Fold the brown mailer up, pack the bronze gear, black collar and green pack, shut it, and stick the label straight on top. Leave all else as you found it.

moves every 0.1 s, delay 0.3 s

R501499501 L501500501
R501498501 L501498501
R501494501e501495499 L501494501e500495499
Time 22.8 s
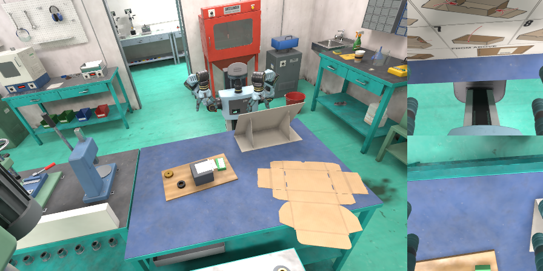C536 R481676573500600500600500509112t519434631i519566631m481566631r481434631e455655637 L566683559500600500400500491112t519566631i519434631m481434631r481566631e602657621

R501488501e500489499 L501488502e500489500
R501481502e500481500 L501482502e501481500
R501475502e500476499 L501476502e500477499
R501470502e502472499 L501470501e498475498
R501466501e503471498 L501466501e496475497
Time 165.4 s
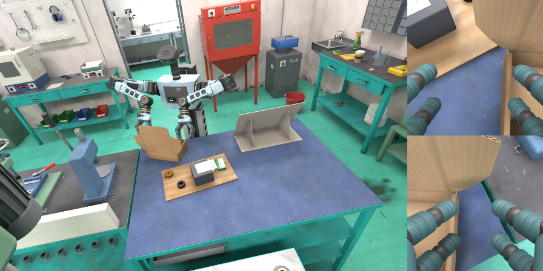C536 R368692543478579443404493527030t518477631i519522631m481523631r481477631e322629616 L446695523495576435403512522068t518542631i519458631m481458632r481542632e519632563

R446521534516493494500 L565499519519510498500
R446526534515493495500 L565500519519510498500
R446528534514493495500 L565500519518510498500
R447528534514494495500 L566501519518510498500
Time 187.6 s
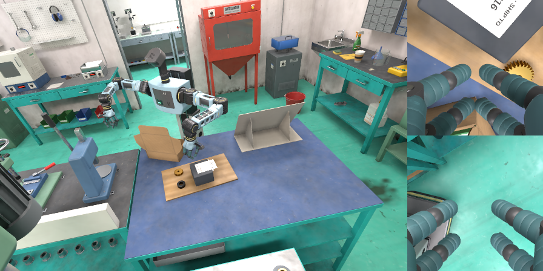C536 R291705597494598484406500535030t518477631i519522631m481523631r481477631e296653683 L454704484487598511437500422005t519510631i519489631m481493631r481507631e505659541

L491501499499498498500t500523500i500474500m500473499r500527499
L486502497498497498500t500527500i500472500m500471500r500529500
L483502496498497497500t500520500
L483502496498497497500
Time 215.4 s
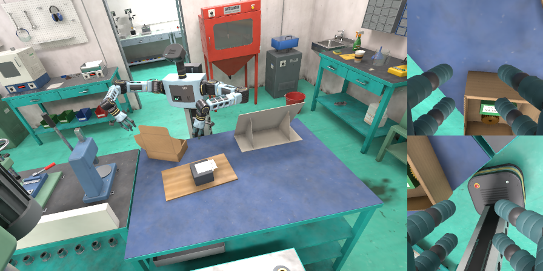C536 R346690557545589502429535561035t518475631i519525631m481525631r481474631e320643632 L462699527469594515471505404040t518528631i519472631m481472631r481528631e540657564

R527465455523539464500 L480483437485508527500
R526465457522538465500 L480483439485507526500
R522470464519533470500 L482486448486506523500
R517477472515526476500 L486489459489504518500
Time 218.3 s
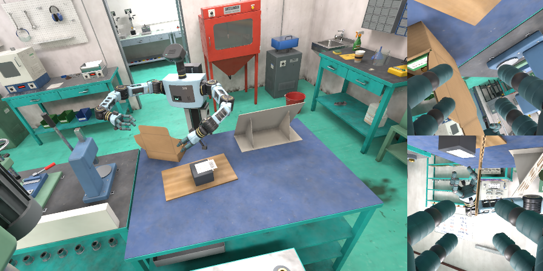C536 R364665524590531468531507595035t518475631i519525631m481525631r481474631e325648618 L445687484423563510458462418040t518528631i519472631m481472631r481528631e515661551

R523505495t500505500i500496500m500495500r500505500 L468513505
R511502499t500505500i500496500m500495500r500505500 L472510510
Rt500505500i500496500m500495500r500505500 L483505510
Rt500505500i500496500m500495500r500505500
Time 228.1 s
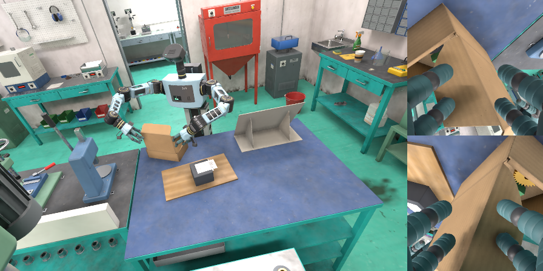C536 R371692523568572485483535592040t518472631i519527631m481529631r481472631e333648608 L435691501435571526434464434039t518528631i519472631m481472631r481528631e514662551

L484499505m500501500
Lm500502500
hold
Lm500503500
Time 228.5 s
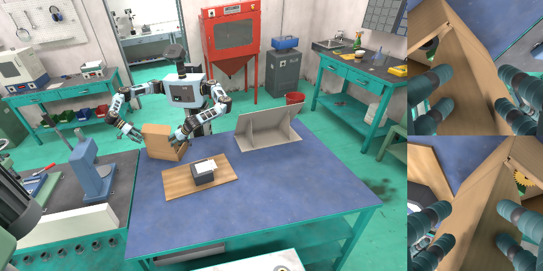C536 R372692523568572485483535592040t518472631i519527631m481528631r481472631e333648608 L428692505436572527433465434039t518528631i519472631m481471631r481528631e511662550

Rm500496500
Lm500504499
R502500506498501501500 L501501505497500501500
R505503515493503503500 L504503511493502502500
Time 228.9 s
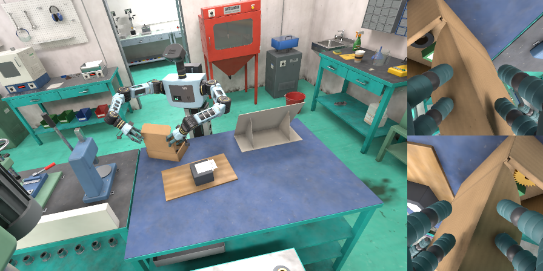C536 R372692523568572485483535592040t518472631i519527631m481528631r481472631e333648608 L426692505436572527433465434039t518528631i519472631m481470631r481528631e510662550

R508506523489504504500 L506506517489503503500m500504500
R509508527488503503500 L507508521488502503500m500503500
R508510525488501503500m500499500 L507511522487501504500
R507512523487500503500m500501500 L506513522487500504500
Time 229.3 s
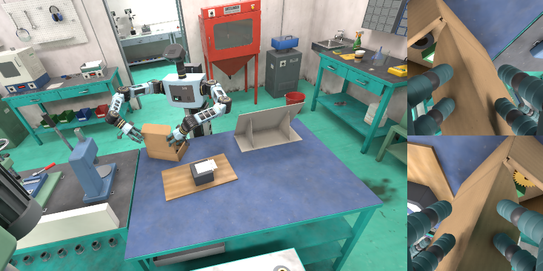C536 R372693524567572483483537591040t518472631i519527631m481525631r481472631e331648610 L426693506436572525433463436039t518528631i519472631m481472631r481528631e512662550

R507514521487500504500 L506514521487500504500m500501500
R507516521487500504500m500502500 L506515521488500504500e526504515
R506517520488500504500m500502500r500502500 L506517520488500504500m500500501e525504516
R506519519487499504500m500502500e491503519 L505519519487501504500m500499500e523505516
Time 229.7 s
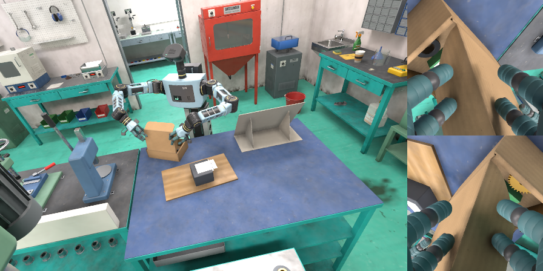C536 R375696531563572471484549586040t518472631i519527631m481524631r481471631e323647622 L428696512433572515434451443039t518528631i519472631m481474631r481528631e523665554

R506521517486499504500r500503500 L505521517486501505500e521506516
R505522515485500505500m500501500r500504500 L504522515485500505500m500499500
R504519512487500504500 L503519512487500504500r500499500
Rr500504500 L502511508
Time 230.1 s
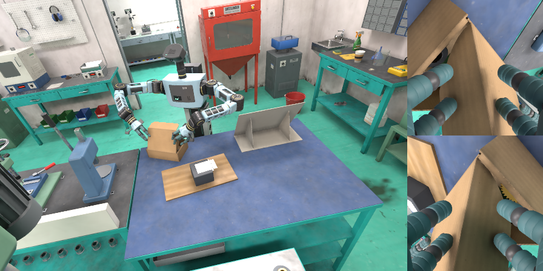C536 R377702537559570460481560577040t518472631i519527631m481527631r481470631e319649631 L431702518429570505437440451039t518528631i519472631m481474631r481529631e533666559

Rr500504500 Lm500499501r500498500
R501501501499500500500 L500501502499500501500
Rr500505500
hold
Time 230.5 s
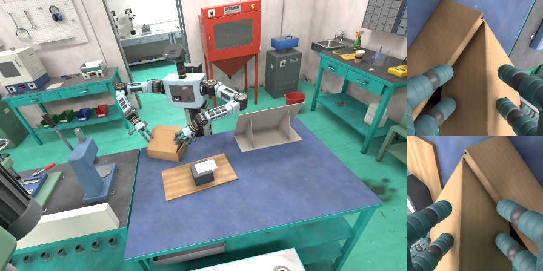C536 R378708541555566450477570568040t518472631i519527631m481528631r481471631e317650636 L432708522426567495440430461039t518528631i519472631m481473631r481529631e539668564

hold
R486488511m500499500 L501500500500502497500t500504500i500495500m500496499r500503499
R474475521500499503500t500503500i500494499m500493499r500508498 L502499500500504494500m500495499r500504499
R478463535498495513500t500508499i500487497m500486497r500515496 L502499500500506492500t500504500m500495499r500504499
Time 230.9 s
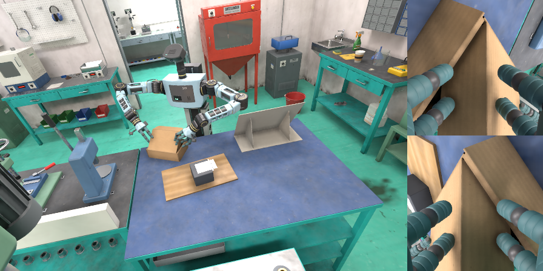C536 R378708541555566449477571567040t518472631i519527631m481529631r481472632e317651636 L432708522425566494441429462039t518528631i519472631m481472632r481528631e539668565

R493459544496490525500t500513497i500479494m500479494r500520493 L502499502499507492500m500496500r500502500
R513460548494487536500t500499501i500503501m500502501r500495501 L503499501499507492500
R528464546494486541500 L504499501499507492500m500499500
R543476536493485543500e519449474 L503500500500507491500m500501500
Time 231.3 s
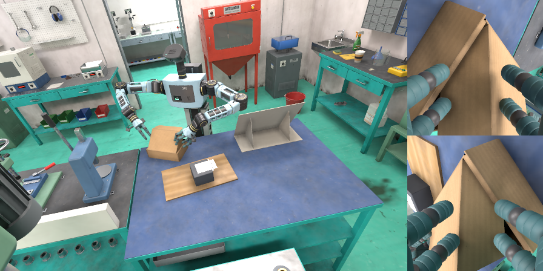C536 R373702547554568450474570566033t518474630i519523630m481524630r481479630e315651645 L432708522428570497436432464047t518531631i519468631m481467631r481533631e538667563

R555488524494485543500 L503500500500506491500m500502500r500496500
R564498514494485541500 Lr500494500
R568503508494486539500 Lr500493500
R570506506494486538500e596440428 L502501502500501499500r500492500
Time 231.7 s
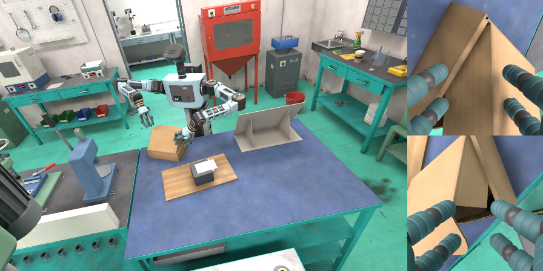C536 R380690561528583452437554556033t518474631i519523631m481524631r481477631e317642648 L433708522435576502427438470048t518532631i519468631m481466631r481537631e535666561

R567510505494487535500e605455439 L501501502r500491500
R546524498496490525500 Lr500490499
R522536491 Lr500489499
R503539488 Lr500488499
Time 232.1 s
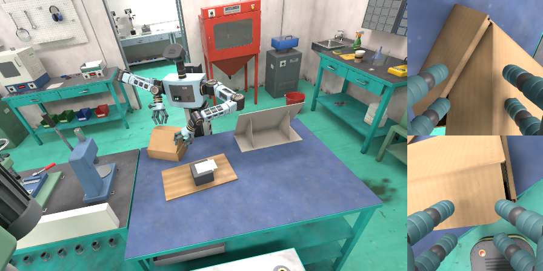C536 R401690564495586450411519541036t518474631i519526631m481526631r481474631e338618623 L434708522439579504423442473048t518532631i519468631m481467631r481537631e533665560

R496534491 Lr500488499
R495528493 L499501502499500500500r500490499
R496524493t501501500 L501502502497500500500
R496522491 L501502503496500501500r500495499
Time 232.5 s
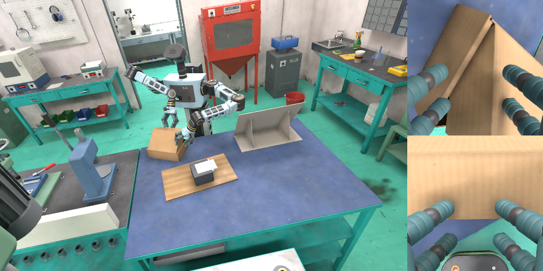C536 R412700561480582447406499534036t518474631i519526631m481526631r481474631e360614608 L434708522439579504423442473048t518532631i519468631m481467631r481534631e533666560

R496520490 L500503503495500501500r500498499
R495519491 L500505503493500502500r500500499
R496518494e506508492 L500507503491500503500r500504501
R498517497 L500508504489500503500r500505501
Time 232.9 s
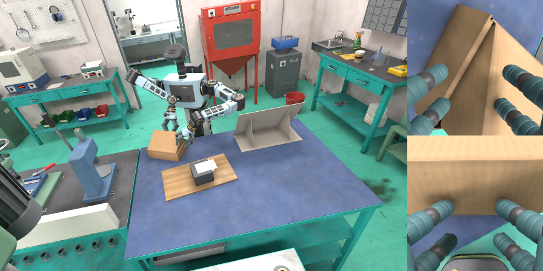C536 R411709558481582446406500533036t519474631i519526631m481526631r481474631e361618604 L434709522439579502423441474048t518532631i519468631m481467631r481526631e534666560

R499514500 L500508505488500503500r500505501
R500508503 L500509505486501504500r500504501
R500501504 L500510505486501504500r500503501
R500498504t500499500 L500508505489501503500
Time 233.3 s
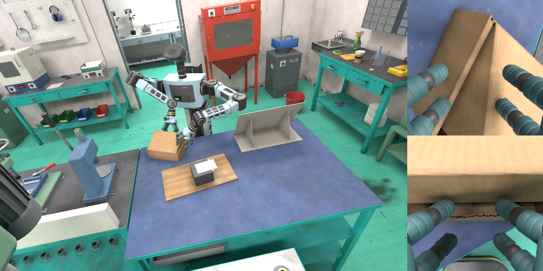C536 R410715556481582446406500533035t519475631i519526631m481526631r481474631e363621601 L435711523436577495425437480048t518532631i519468631m481467631r481529631e537667562

L499506504r500499500
R499498501
R499498500499500500500 Lr500495500
Lr500493500
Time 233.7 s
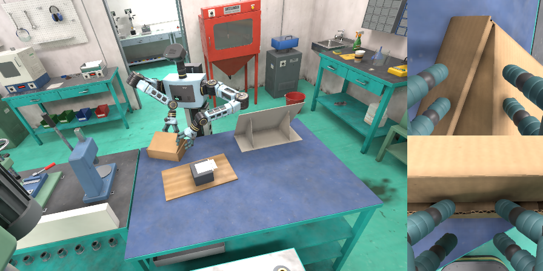C536 R410717557481582447406500533035t519475631i519526631m481526631r481474631e364622600 L435713523432572484429430490048t518532631i519468631m481467631r481537631e541668566

Lr500492500
hold
R500497503 L499505503499500500500r500491499
R501494509 L500510504497500500500r500490499
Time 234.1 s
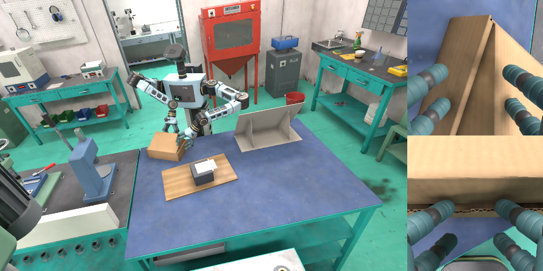C536 R410716557481582446405500533036t518474631i519526631m481526631r481474631e364622600 L435714524432571483429430492048t518532631i519468631m481467631r481537631e541668566

R503492514 L500515505495500501500r500490499
R504491517i500501500 L500516505493500501500r500490499
R504492516 L500514504493500501500r500490499
L500512503494500501500
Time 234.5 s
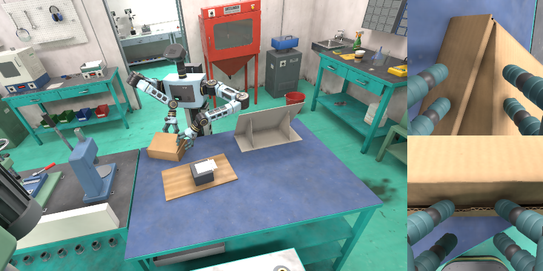C536 R411716558481582446406500533036t518474631i519526631m481526631r481474631e364621601 L435715524431570482430429492048t518532631i519468631m481467631r481536631e541668567

L500509502496500501500r500491499
L500507502497500500500
L500505501497500500500
L500504501r500491500
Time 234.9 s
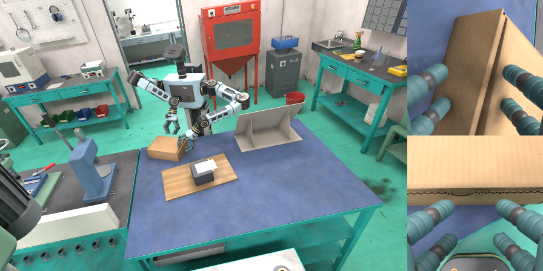C536 R412713562481582446406500533036t519474631i519526631m481526631r481474631e364619602 L435719525430567477431427497048t518532631i519468631m481467631r481533631e543670568

hold
hold
hold
Lr500491499
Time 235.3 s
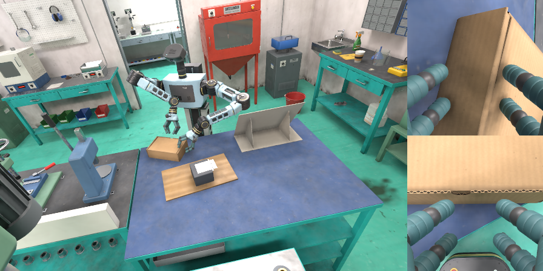C536 R412713563481582446406500533037t519474631i519527631m481526631r481474631e364619602 L435721525429566475432426500048t518532631i519468631m481467631r481532631e543670569

hold
hold
R499500500
hold
Lr500491498
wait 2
R476497504504499501500t500505500i500495500m500495500r500505500 L507482499
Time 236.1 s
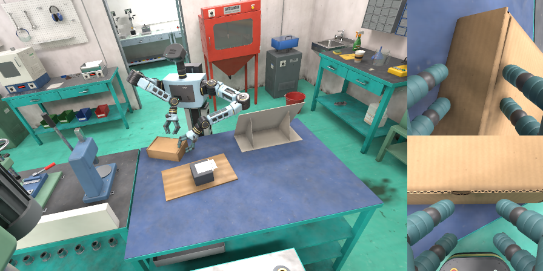C536 R412713563481582446406500533037t519474631i519527631m481526631r481474631e364619602 L435721525429565474433426500048t518532631i519468631m481467631r481533632e543671569

R452494507509497502500e454493527 L515462497
R433492511513496502500i500495500e437493540 L520445498
R428491513514496502500t500503499i500496499m500495499r500505499e436497548 L523443504r500503501
R428492513514496502500t500506498i500491497m500490497r500510497e435510550 L532451512r500507501
R430492512513496502500t500501500i500499500m500499500r500501500e432528553 L542461518
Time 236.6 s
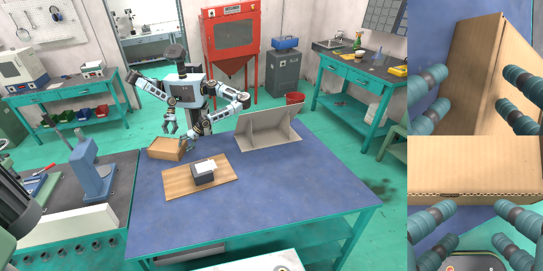C536 R406713563481584449405498532030t519477631i519524631m481523631r481477631e358619605 L437717524429566474432426500048t518532631i519468631m481467631r481526630e545669570

R430492511513495501500t500499501i500501501m500502501r500498501e430546557 L550469523
R429493512512494499500e435560563 L552472525
R427493512511493497500e447566567 L553473527
R426494513510492495500e462565567 L553473527r500501500
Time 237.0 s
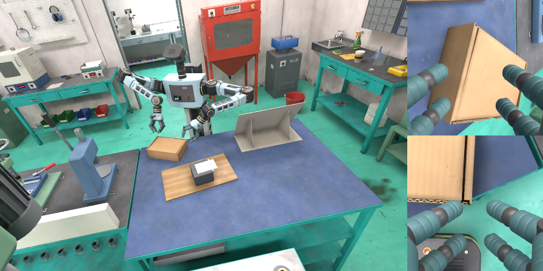C536 R382710568483591461404492526019t519482630i519517629m481516630r481484630e336620623 L447700526429566474432427500048t518532631i519468631m481467631r481530631e553663579

R426493513510492494500m500501500r500499500e477556560 L553473526
R428493512510492495500 L554474526
R438494510509493496500 L554474526
R452496508507494497500 L553475525
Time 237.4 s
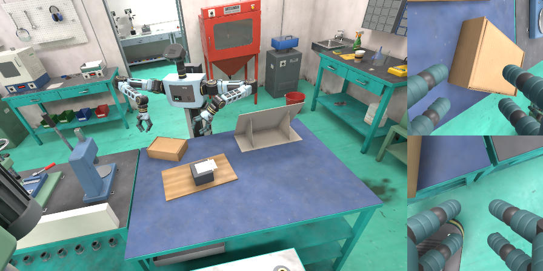C536 R359707572490595472402494517025t519480631i519520631m481520631r481480631e317641646 L465691534429566473432427500048t518532631i519468631m481467631r481532631e561658600

R471497506 L545478522e497508541
R486498503 L536483517
L522489511
hold
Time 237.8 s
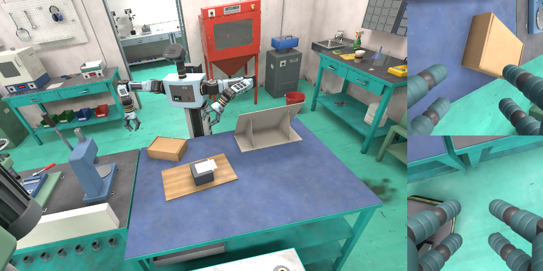C536 R338706577498598481400500507025t519480631i519520631m481521631r481479631e315653660 L484682542429566473432427500048t518532631i519468631m481467631r481532631e563658620

hold
hold
hold
B500501501
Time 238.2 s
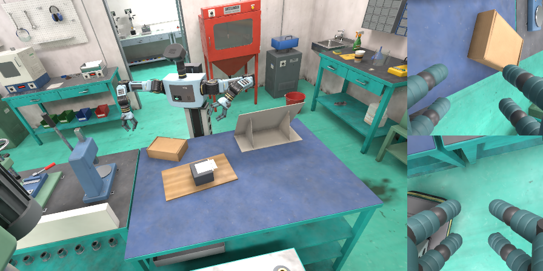C536 R335705578499598482400500506025t519480631i519520631m481521631r481479631e315654661 L493678545429566474432427500048t518532631i519468631m481467631r481532631e563660627

B497505509
B492514523
R502499502500500500500 B487524540
R505497502 B482533555
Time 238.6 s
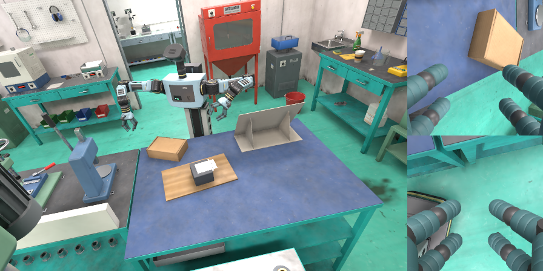C536 R335705577499598482400500506025t519480631i519520631m481521631r481479631e315654660 L493678545429566474432427500048t518532631i519468631m481467631r481532631e563660627

B478538565
B475542571
B475543572
B476541570
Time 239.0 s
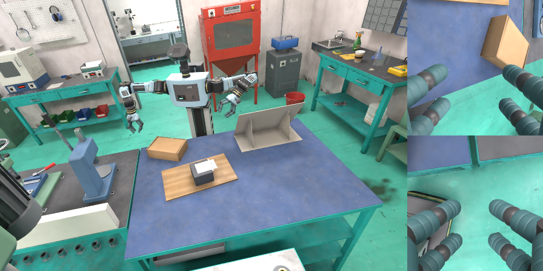C536 R352706569501598483400501496025t519480631i519520631m481521631r481479631e324654649 L513678553432566467432427493048t518532631i519468631m481467631r481532631e574660642

B479535562
B483528549
B489520533
B495511517
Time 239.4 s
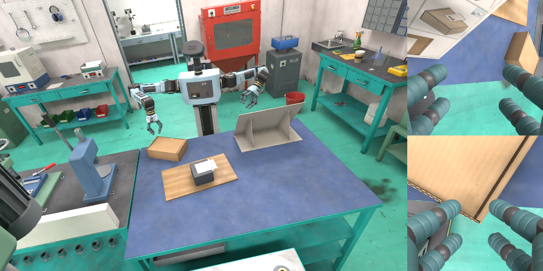C536 R391705557504598483403500476025t519480631i519520631m481521631r481479631e347654630 L552678574440566454435427479048t518532631i519468631m481467631r481532631e593660673

B501507511
B508511520
B515522536
B521532552
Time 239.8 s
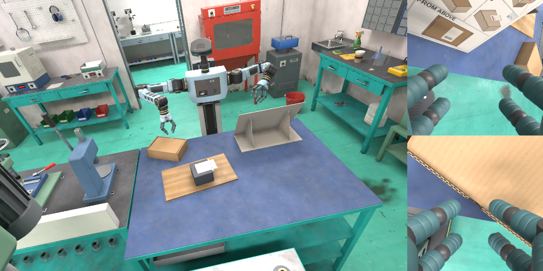C536 R412705554506598484406500466025t519480631i519520631m481521631r481479631e360654622 L570678589445565448438426473048t518532631i519468631m481467631r481532631e600660691

B525540563
B527544570
B527545572
B526543570
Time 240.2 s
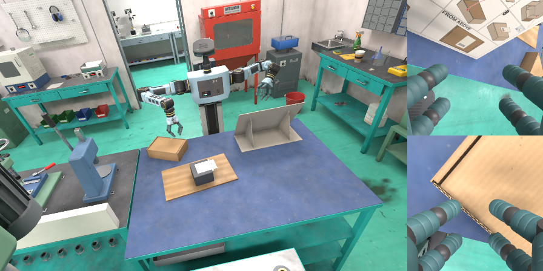C536 R429706543508598484410501457025t519480631i519520631m481521631r481479631e373653606 L583677592451566443440427467048t518532631i519468631m481467631r481532631e606660697

B523539563
B519532551
B514522535
B507511518
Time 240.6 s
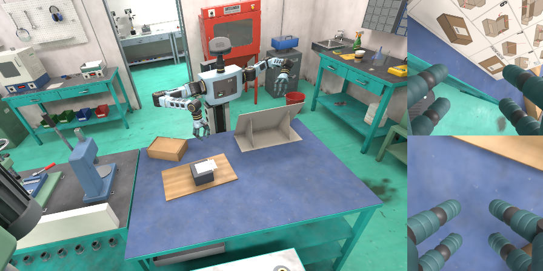C536 R476705527510599486420500440025t519480631i519520631m481521631r481479631e406654577 L617678605463566435449427456048t518532631i519468631m481467631r481532631e616660713

hold
hold
hold
hold
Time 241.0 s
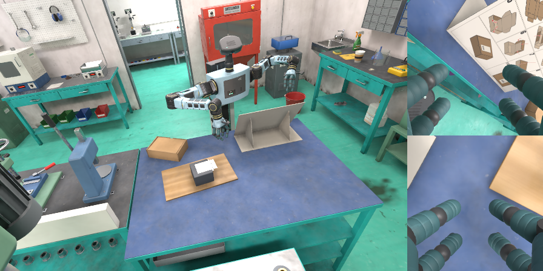C536 R503705522511599487427500431025t519480631i519520631m481521631r481479631e427654564 L634678616470566431454426450048t518532631i519468631m481467631r481532631e620660723

hold
hold
hold
hold
